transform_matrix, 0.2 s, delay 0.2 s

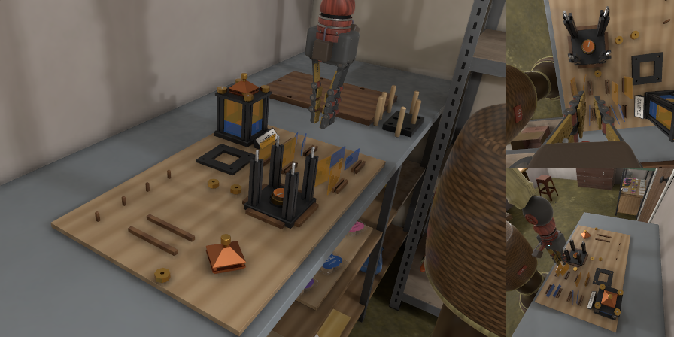R 448 108 175, 0 1 -100, 99 11 0, 17. Camera -21 871 546, 56 -66 -50, -74 -67 5
matrix: -0.110 0.994 0.000 0.448 0.994 0.110 0.011 0.108 0.011 0.001 -1.000 0.175; gripper: 0.017

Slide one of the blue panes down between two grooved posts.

matrix: -0.065 0.998 -0.001 0.453 0.998 0.065 0.002 0.014 0.003 -0.001 -1.000 0.136
